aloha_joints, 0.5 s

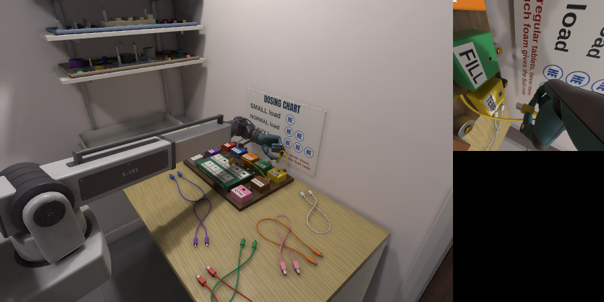R joints -7 82 278 -66 -69 17, 857 -93 124, -23 -83 -51, 97 -25 -4, 0, tips 17 37 104, 19 59 103, 7 33 70, -8 29 65, -17 31 56. Torso joints 702. Base. Camera 58 -603 693, 60 63 -49, 72 -70 -3
[-0.123, 1.428, 0.278, -1.146, -1.210, 0.298, 0.00, 0.017, 0.037, 0.104, 0.019, 0.059, 0.103, 0.007, 0.033, 0.070, -0.008, 0.029, 0.065, -0.017, 0.031, 0.056, 0.702, 0.000, 0.000, 0.000]

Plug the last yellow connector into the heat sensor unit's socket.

[-0.118, 1.375, 0.297, -1.212, -1.198, 0.355, 0.00, 0.022, 0.068, 0.076, 0.027, 0.030, 0.074, 0.007, 0.033, 0.069, -0.008, 0.029, 0.063, -0.016, 0.031, 0.057, 0.702, 0.000, 0.000, 0.000]
